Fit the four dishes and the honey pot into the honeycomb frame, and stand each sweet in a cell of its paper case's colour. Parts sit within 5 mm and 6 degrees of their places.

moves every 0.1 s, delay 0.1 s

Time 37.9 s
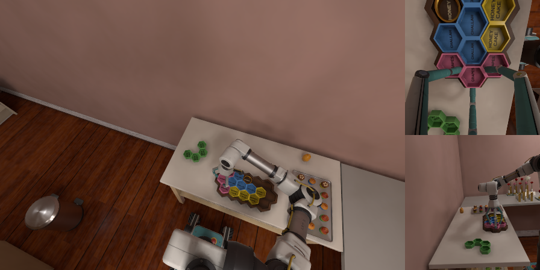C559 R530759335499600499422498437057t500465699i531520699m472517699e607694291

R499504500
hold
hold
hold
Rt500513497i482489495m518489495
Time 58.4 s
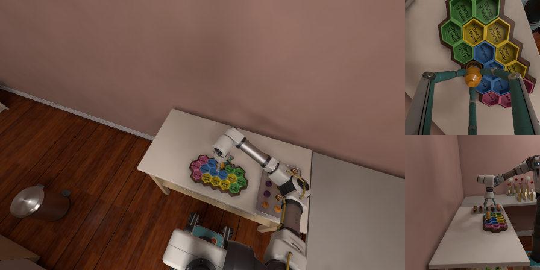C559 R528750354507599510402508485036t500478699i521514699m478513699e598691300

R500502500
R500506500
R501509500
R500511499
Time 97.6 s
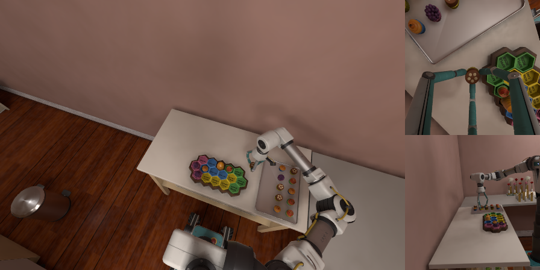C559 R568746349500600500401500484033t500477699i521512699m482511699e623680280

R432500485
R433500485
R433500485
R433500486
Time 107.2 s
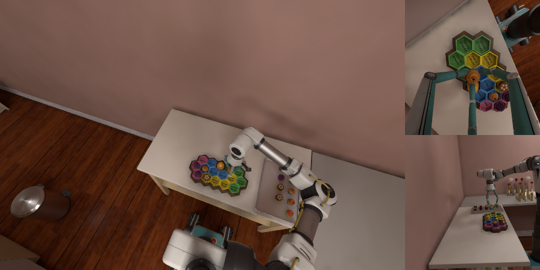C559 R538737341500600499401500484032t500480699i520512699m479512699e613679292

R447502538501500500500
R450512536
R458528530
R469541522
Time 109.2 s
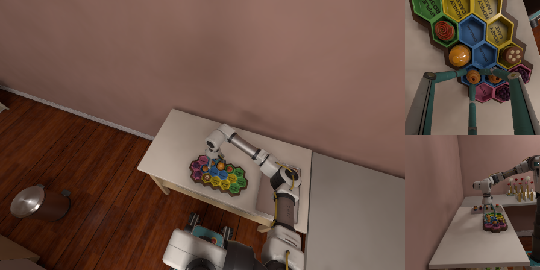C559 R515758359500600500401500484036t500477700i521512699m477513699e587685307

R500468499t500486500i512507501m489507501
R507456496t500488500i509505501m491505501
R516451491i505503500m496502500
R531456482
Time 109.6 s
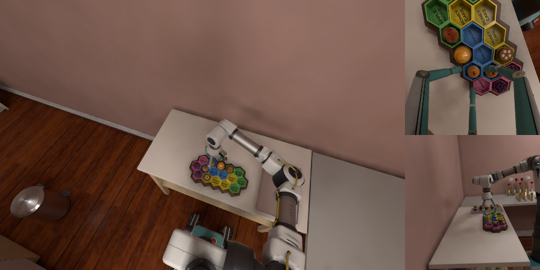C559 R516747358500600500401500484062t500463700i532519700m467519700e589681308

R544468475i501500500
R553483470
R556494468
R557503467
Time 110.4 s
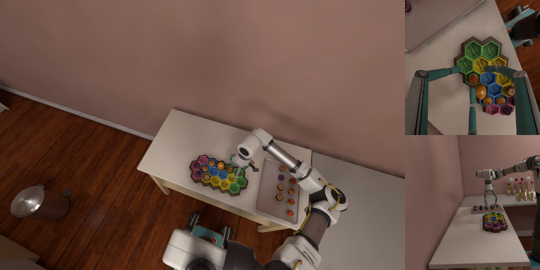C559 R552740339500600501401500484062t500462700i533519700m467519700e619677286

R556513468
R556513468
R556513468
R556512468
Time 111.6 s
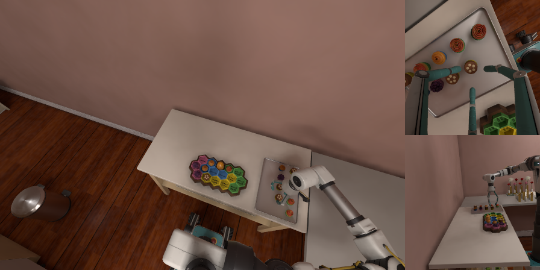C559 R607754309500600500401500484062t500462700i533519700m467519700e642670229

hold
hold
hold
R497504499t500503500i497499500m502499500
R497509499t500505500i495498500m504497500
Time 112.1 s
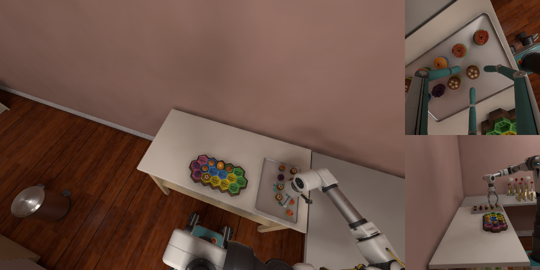C559 R609756308500600500401500484062t500462700i533519700m467519700e642670227

R497514499t500505500e500501501
R498514499t500505500i496497500m504497500
R499512500t500505500i496497500m505498500
R499509500t500505500i496497500m505498500
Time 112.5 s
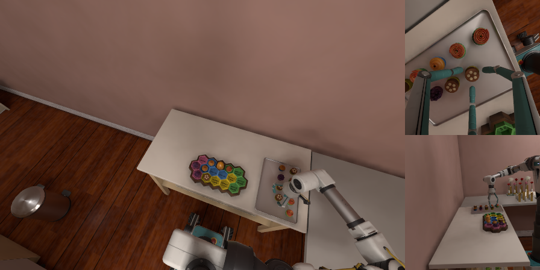C559 R609760308500600500401500484052t500468700i528517700m471516700e642670227

Rt500505500i495497500m505498500
Rt500505500i495497500m504497500
Rt500505500i495497500m504497500
R499499499t500505500i495497500m504497500
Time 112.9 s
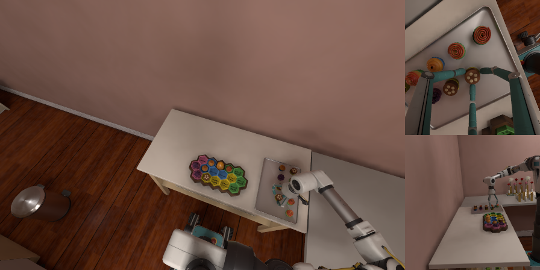C559 R609762308500600500401500484039t500475700i522513700m477513700e642671228

Rt500501500i499500500m504498500
Rm501500500
Rt500505498i494496498m506497498
Rt500506498i493495498m505497498
hold
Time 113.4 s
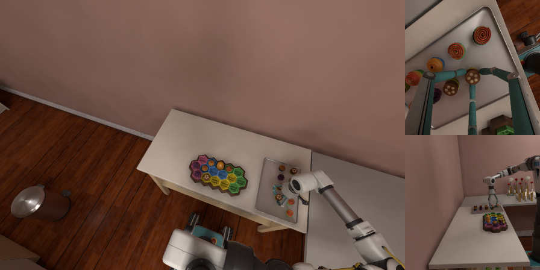C559 R609762308500600500401500484034t500477699i521512700m480511699e642671227

hold
R499495499
R497491500
R490484502
R480479505
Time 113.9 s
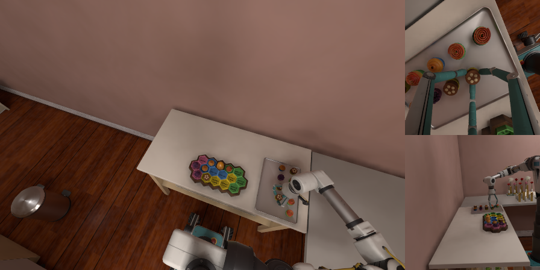C559 R608761308500600500401500484033t500478699i520512700m480511699e642670228

R464478509
R451480513
R440485515
R437489515
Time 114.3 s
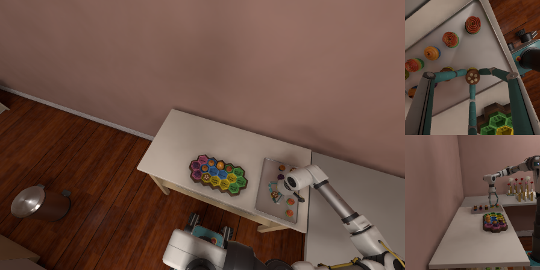C558 R596754311500600500401500484032t500478699i520512700m480511699e641673238

R436492515e486513551
R435494515e483512553
R435495516
R435495516
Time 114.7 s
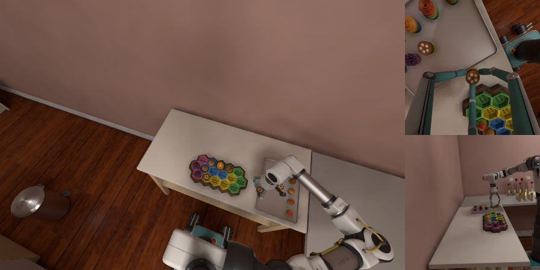C559 R574752317501600500401501484032t500478699i520511700m480511699e635678257

R436495516
R436496515
R436496515
R435496515
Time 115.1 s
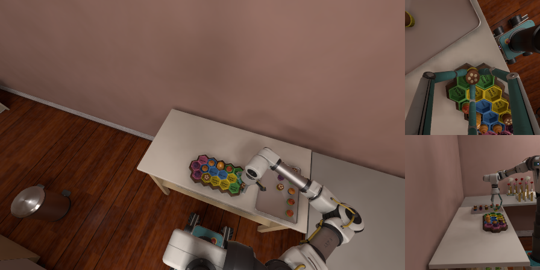C559 R555751322500600500401500484032t500478699i520511700m480511699e627682272

R435497516
R436498516e455506545
R442500514t500503500i494498498m505497499
R450503512
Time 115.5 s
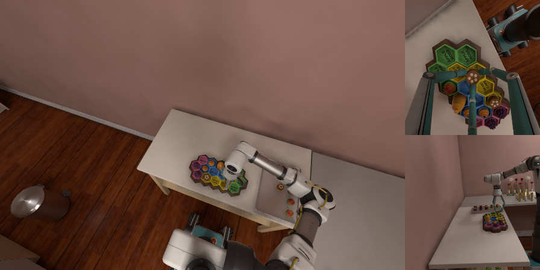C559 R533750327501600500401500484032t500478699i520511700m480511699e612686290

R465511507
R480517504
R492519501
R497516500
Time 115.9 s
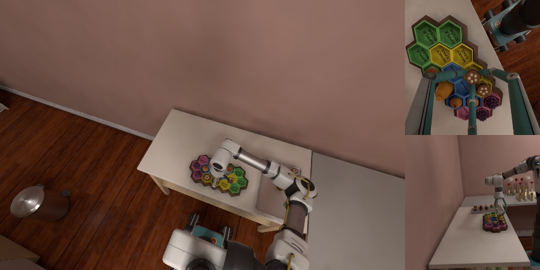C559 R520753330501600500401501484032t500478700i519512699m480511699e602689298

R499512499
R499507499
Rt500504499i496496499
R499501500
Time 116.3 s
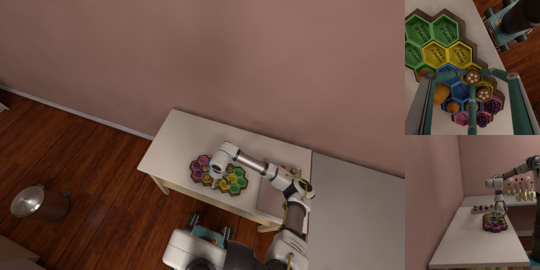C559 R519758331500600500401500484032t500478700i519512699m480511699e601691297

hold
hold
R499499499t500502499i497498499m502498499
Rt500499500i499500500m500499500
R499498500i501501500m499500500
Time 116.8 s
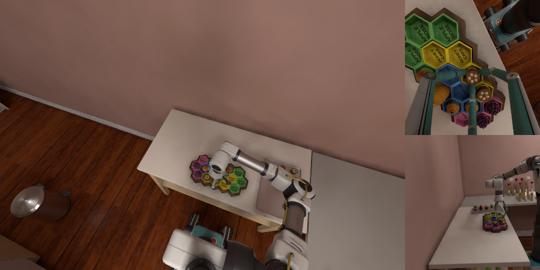C559 R519759331500600500401500484032t500478699i519511699m481511699e601691297

R499498500t500498500i502501500m499501500
R499494500t500498500i503501500m498502500
R499490499t500497500i503502500m498502500
R500482499t500492500i507504500m493504500
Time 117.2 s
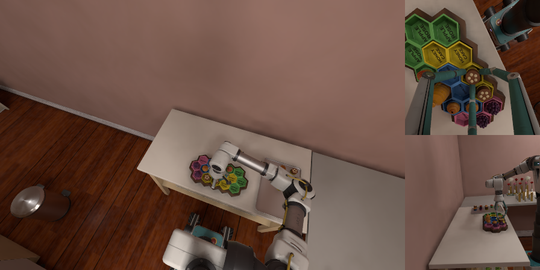C559 R519758331500600500401500484037t500475699i522513700m479512699e601691297

R505477499t500487500i511506500m489506500
R519479498i509505500
R535486496
R551493494
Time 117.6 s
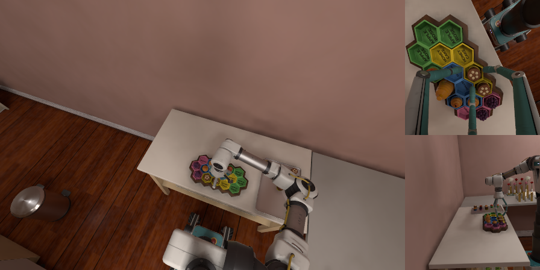C559 R522752331500600500401500484059t500463699i531518700m469518700e604688297

R562497494
R567499494
R568501493
R568502493
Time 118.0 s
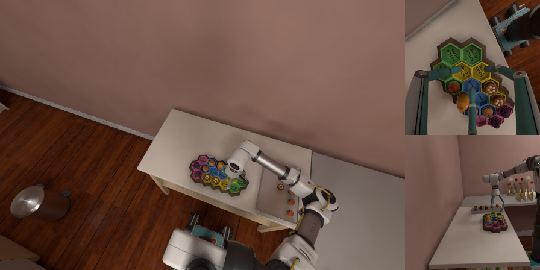C559 R542750329500600500401500484062t500462699i532519700m467519700e618685284

R568502493
R568502494
R568502494e528484451
R568503493
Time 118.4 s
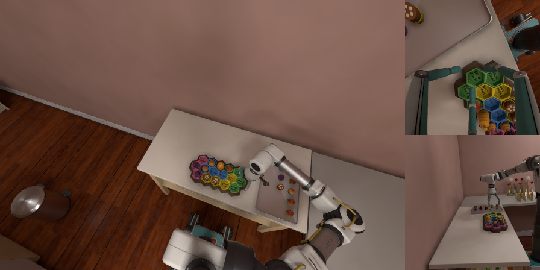C559 R566751327500600500401500484062t500462699i532519700m467519700e631681267

R568503493
R568503493
R567503494
R564504494
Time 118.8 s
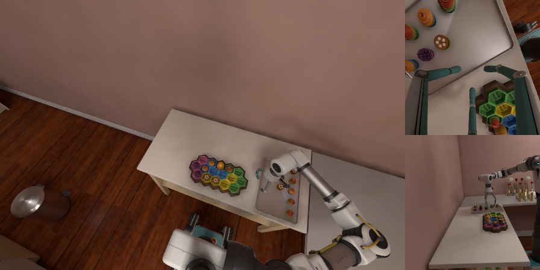C559 R590752325500600500401500484062t500462699i532519700m467519700e638676250

R558504495
R544505496
R529505497
R514504498
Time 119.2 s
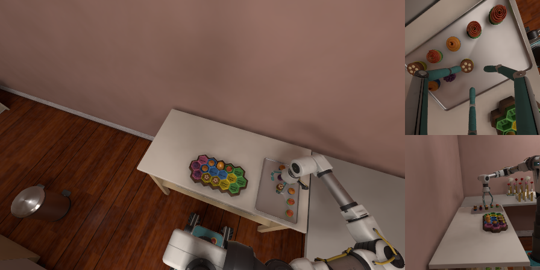C559 R611754323500600500401500484062t500462699i533519700m467518700e641673240

hold
hold
hold
R498503499t500503500i497499500m503499500
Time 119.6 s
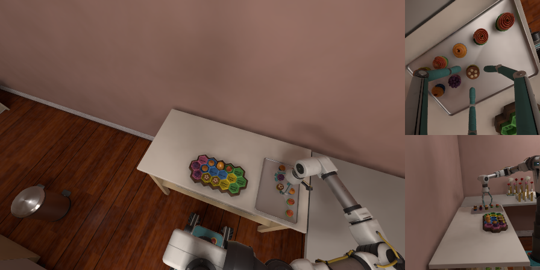C559 R614756323500600500401500484063t500462699i532519700m467518700e641673238

R498509498t500505500i496497500m504498500
R498513498t500505500i496497500m504498500
R499514498t500505500i496497500m504497500
R499511499t500505500i495498500m504497500
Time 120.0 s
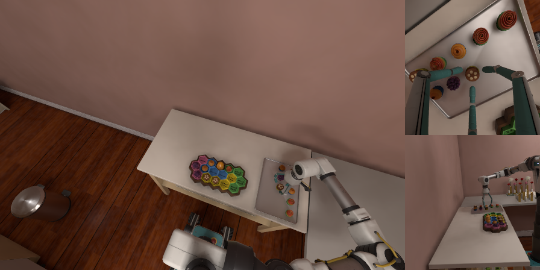C559 R614760322500600500401500484052t500468699i528516700m472516700e641674238

R499509499t500505500i495498500m504497500
Rt500505500i495498500m505498500
Rt500505500i496497500m505498500
Rt500505500i496497500m505498500
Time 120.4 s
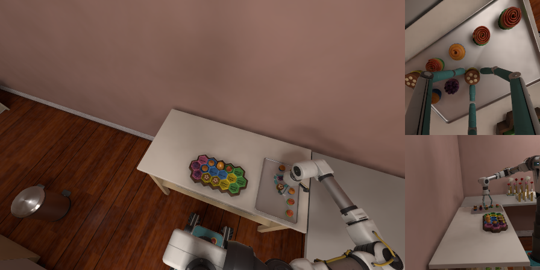C559 R614762322500600500401500484039t500474699i522513700m477513700e641675238

Rt500505500i496497500m504497500
Rt500501500i499500500m500499500
Rt500504499i494497498m505497498
Rm506497498
Rt500505499i494496498m507496498
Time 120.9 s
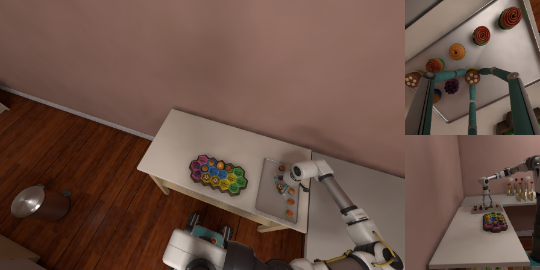C559 R614762322500600500401500484035t500476700i520512700m479512699e641675238

hold
hold
R498495500
R497491500m506497499
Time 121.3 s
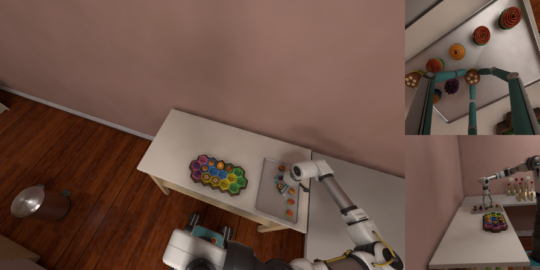C559 R614762322500600500401500484034t500477700i520512699m480512699e641675238

R489485500
R479481500e500494507
R462480501
R448482502
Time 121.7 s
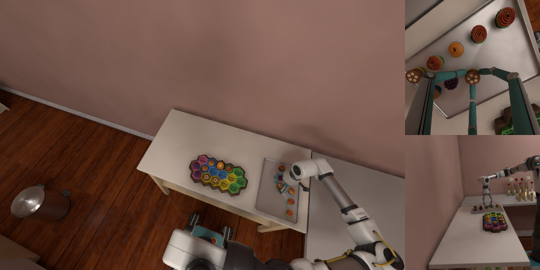C559 R611758323500600500401500484033t500477700i520511699m480512700e641674239

R438486502499500500500
R434489502
R433491503
R433492502
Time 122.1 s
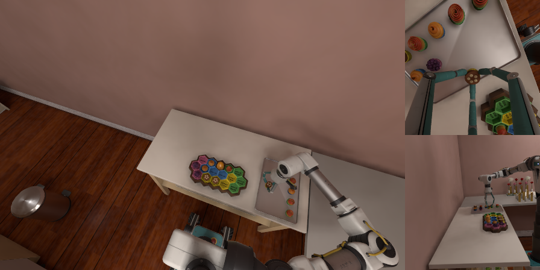C559 R589753323501600500401501484033t500478699i520511699m481512700e637676252

R434493502
R434494502e481509541
R434495502
R433496502
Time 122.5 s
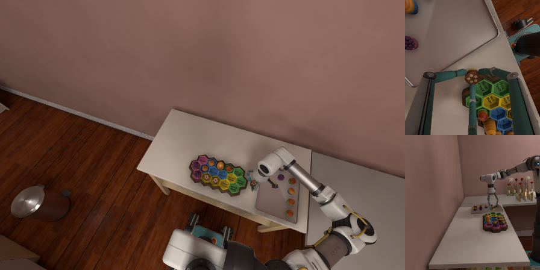C559 R570751324501600500401500484032t500478699i520511699m481512700e633679263

R433496502
R434497502
R440499501
R448503501
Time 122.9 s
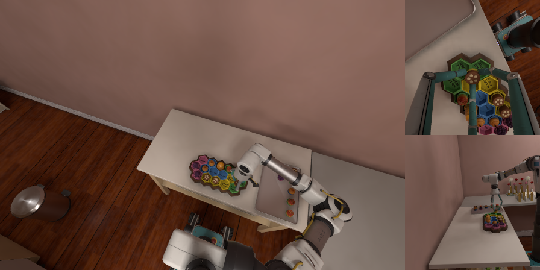C559 R544750325501600499401500484032t500478699i520511699m481512700e618685284

R464510501
R479516500
R491519499
R497517499
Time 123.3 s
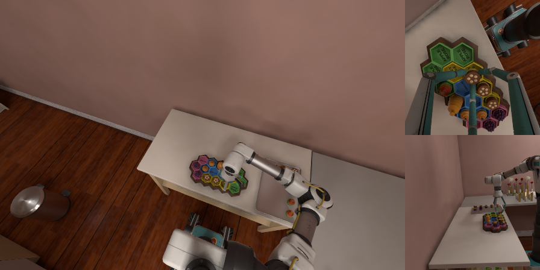C559 R533753326501600499401500484032t500478699i520511699m481512700e613688289

R499511499
R499507500
hold
hold
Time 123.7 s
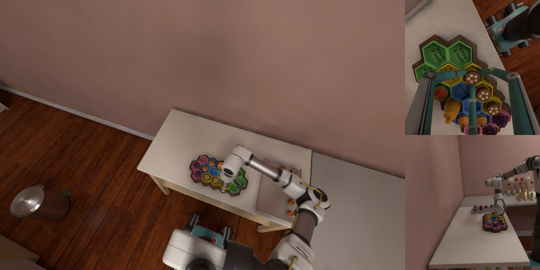C559 R533758325500600499401500484032t500478699i520511699m481512700e612690288

hold
Rt500502499i497499499m502498499
R499499499t500499500i500500501m500499500
Ri501500500m499501500
R499498499t500498500i502501500m499501500
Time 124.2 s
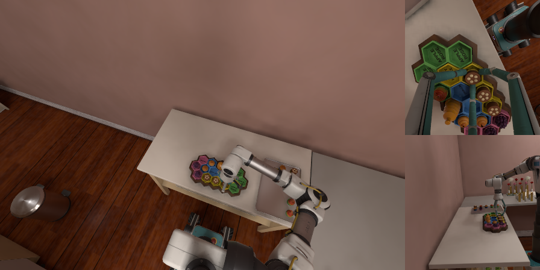C559 R533758326500600500401500484034t500477699i520511700m480512700e612690288

R499495500t500498500i503501500m498501500
R499490500t500497500i504502500m498502500
R500483500t500491500i508505500m493504500
R502477500t500487500i511507500m489506500
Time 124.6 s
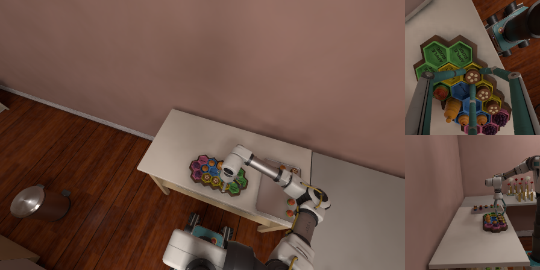C559 R533756325500600500401500484042t500473699i524514699m477514700e612689288

R514479502i508505500e513485494
R528485503t500495500
R545493505
R556497506
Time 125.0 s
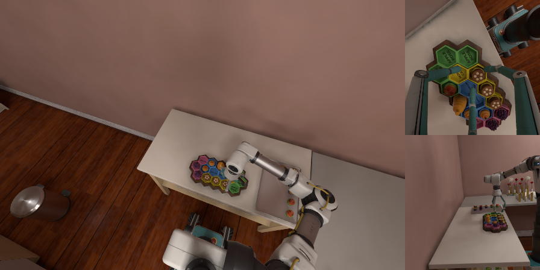C559 R539750326500600500401500484062t500462699i532519699m468519700e616686287

R562499508
R563500508
R564501508
R564502508
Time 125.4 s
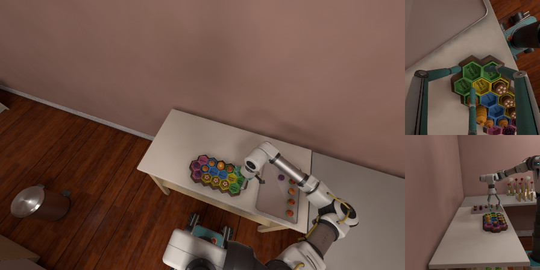C559 R560750329500600499401500484062t500462699i532519699m468519700e627682274

R564502508
R564503508
R563502508
R564503508
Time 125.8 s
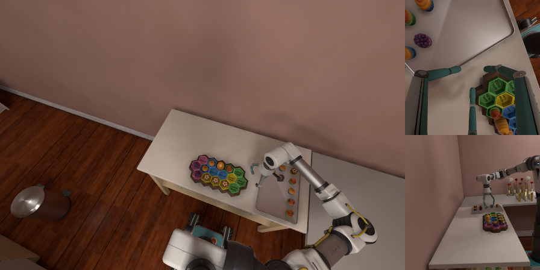C559 R583752332500600499401500484062t500462699i532519699m467519700e634678262

R563503508e511490477
R563504508
R559504507
R553504507
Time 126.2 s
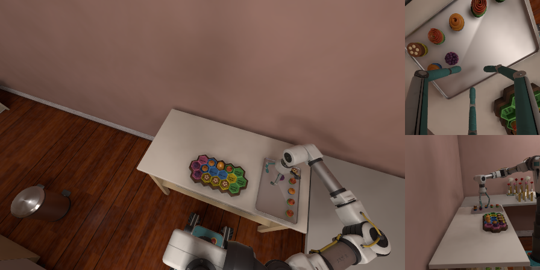C559 R606753335500600499401500484062t500462699i532519699m467519700e637675254

R539505505
R526505503
R512503501
hold
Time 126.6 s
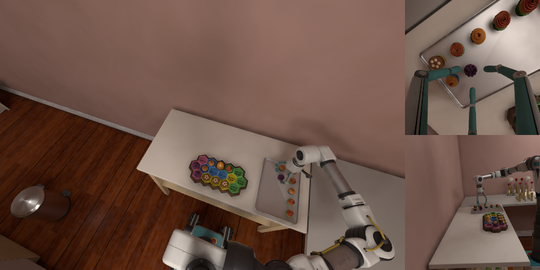C559 R619755337500600499401500484062t500462699i532519699m467519700e638674251

hold
hold
R499503500t500503500i498499500m503498500
R499508500t500505500i496498500m504497500
R499513500m504497500
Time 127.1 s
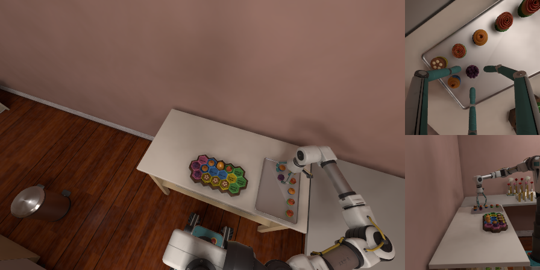C559 R620756337500600500401500484062t500463699i532519699m468519700e638674251

R499514499t500505500i496497500m505497500
R498512499t500505500i496497500m505497500
R498509499t500505500i496497500m505497500
Rt500505500i496498500m505497500
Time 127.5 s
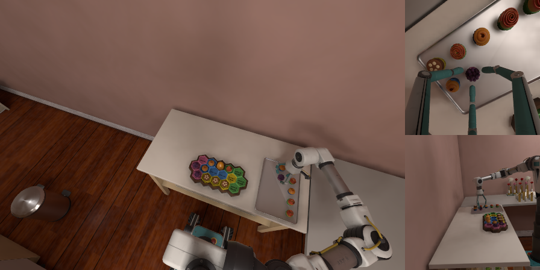C559 R620761337500600499401500484047t500470699i526515699m475514700e638677251

Rt500505500i496498500m505498500
Rt500505500i496498500m505498500
Rt500505500i496498500m505497500
Rt500505500i496498500m505497500
